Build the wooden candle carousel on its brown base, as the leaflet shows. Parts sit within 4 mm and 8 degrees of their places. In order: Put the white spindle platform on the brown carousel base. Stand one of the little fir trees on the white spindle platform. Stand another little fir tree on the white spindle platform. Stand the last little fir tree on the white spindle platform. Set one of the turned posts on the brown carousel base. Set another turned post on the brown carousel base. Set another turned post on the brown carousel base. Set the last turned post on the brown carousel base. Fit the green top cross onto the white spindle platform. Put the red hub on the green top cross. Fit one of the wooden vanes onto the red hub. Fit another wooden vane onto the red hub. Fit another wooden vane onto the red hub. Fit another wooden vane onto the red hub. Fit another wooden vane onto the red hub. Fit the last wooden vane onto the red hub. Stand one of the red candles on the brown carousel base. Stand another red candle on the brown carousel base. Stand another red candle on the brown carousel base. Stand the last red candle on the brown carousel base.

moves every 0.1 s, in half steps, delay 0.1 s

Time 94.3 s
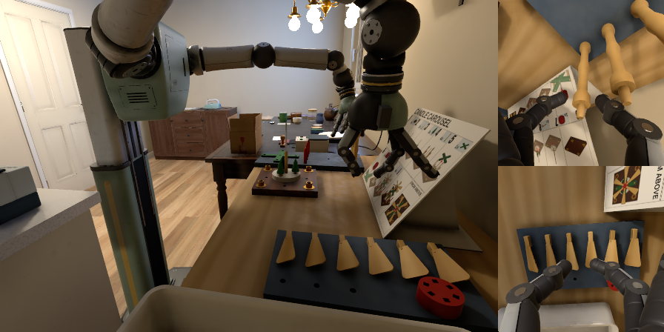C519 R556546365502599513598501479021t500480645i523600632m500519647r477599632e480457348 L605558499517591463588503548034t500527645i523397629m500475647r477397629e515478534

hold
Lt500498500m500502500
L497498501t500495500m500505500
L497496501
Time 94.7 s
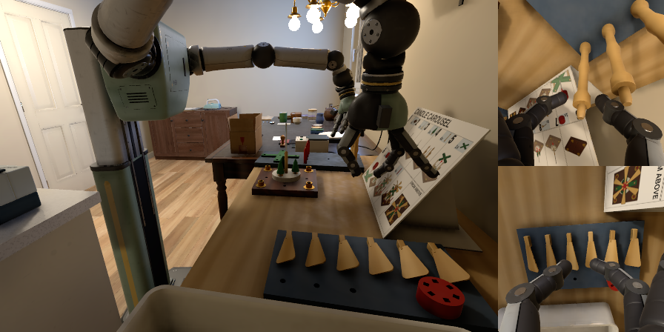C519 R556546365502599513598501479021t500480645i523600632m500519647r477599632e480457348 L605558499517591463588503548032t500526645i523397629m500476646r477397629e515478533

Lt500495500m500505500
Lt500495500m500505500
Lt500495500m500505500
Lt500495500m500505500
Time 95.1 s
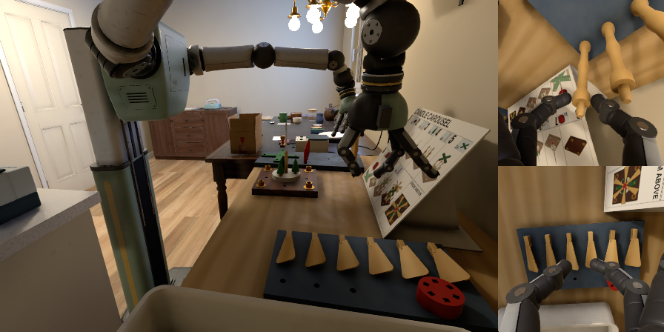C519 R556546365502599513598501479021t500480645i523600632m500519647r477599632e480457348 L605557498517591463588503548020t500520645i523397629m500482647r477397629e515478532

Lt500497500m500502500
Lt500497499i500501501m500505498r500501501
Lt500496498i500505504m500508497r500505504
Lt500494498i500506505m500509497r500506505
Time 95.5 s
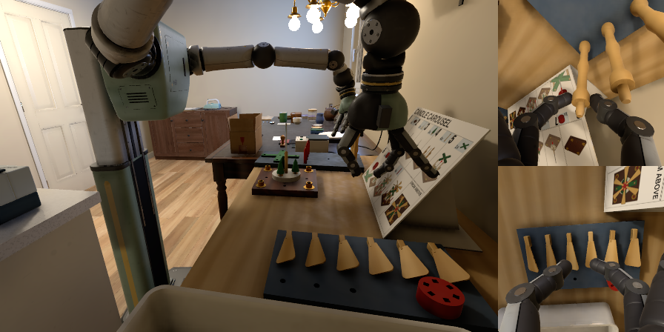C519 R556546365502599513598501479021t500480645i523600632m500519647r477599632e480457348 L605557498517591463588503548018t500519645i523398630m500483647r477398630e515478532

Li500506505r500506505
Li500506505r500506505
Li500506505r500506505
L493496503i500506504m500509497r500506504
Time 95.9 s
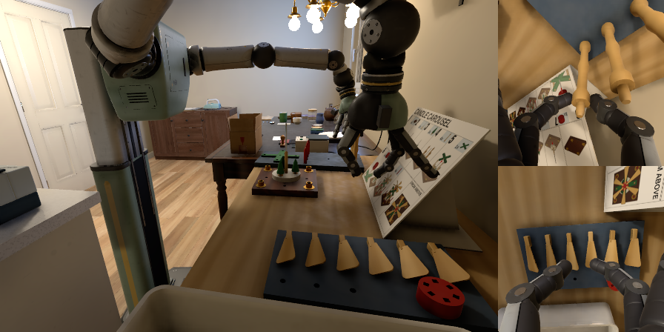C519 R556546365502599513598501479021t500480645i523600632m500519647r477599632e480457348 L605557498517591463588503548017t500518645i523406636m500483647r477406636e515478532

L493488503i500502502r500502502
L493478503t500494498i500501501r500501501
L493468503i500503502r500503502
L490466501i500502501r500502501
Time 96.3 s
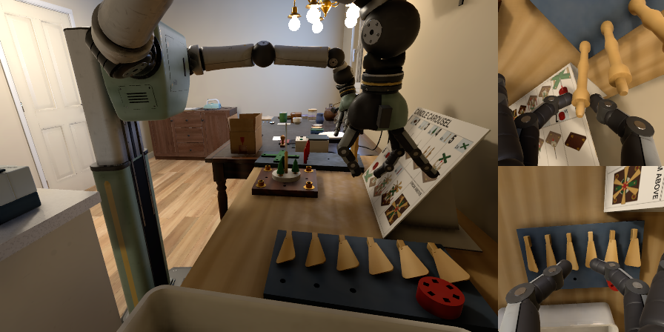C519 R556546365502599513598501479021t500480645i523600632m500519647r477599632e480457348 L605553499517591463588503548017t500518645i523408638m500483646r477408638e515476533

L480466495500506500500i500501500r500501500
L466468486500514500500
L446476477500528500500
L433484471500542500500
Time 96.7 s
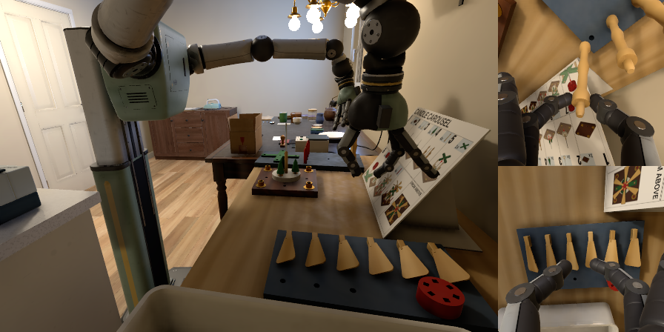C519 R556546365502599513598501479021t500480645i523600632m500519647r477599632e480457348 L601547496514591462591503541017t500518645i523414642m500483646r477414642e514471537

L430490469500548500500
L433494468500550500500
L437494469500550500500
L438494467499550502500
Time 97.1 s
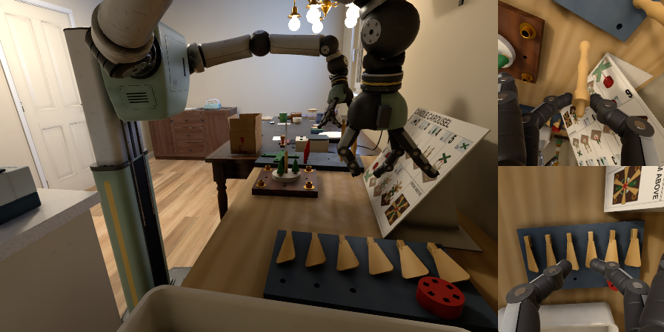C519 R556546365502599513598501479021t500480645i523600632m500519647r477599632e480457348 L586546489500591460600502505017t500518645i523414642m500483646r477414642e513466542

L439496470499550502500
L439496470500550500500
L440496471500550500500
L440496471500548500500
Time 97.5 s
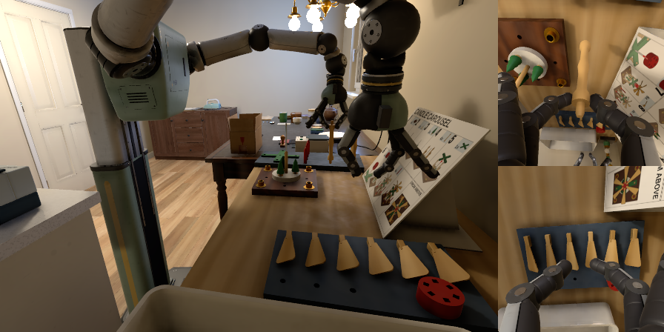C519 R556546365502599513598501479021t500480645i523600632m500519647r477599632e480457348 L572545481483591463593503463017t500518645i523414642m500483646r477414642e512460537

L439498470500548500500
L435498468500550500500
L432500466500550500500
L432500466502548501500
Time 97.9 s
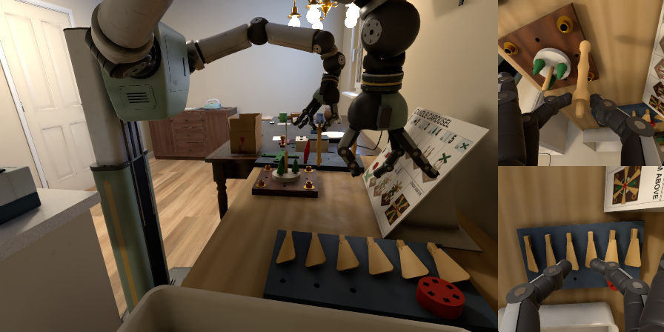C519 R556546365502599513598501479021t500480645i523600632m500519647r477599632e480457348 L558545474471591472573503432017t500518645i523414642m500483646r477414642e511455531

L439504470502538501500
L451508477499528502500
L470516489497516501500
L488522497
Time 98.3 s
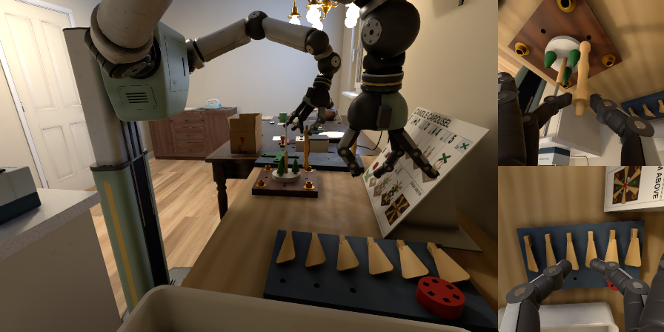C519 R556546365502599514598501479021t500480645i523600632m500519647r477599632e480457348 L548547468465591479556503417017t500518645i523414642m500483646r477414642e510452526

L495516501
hold
hold
hold
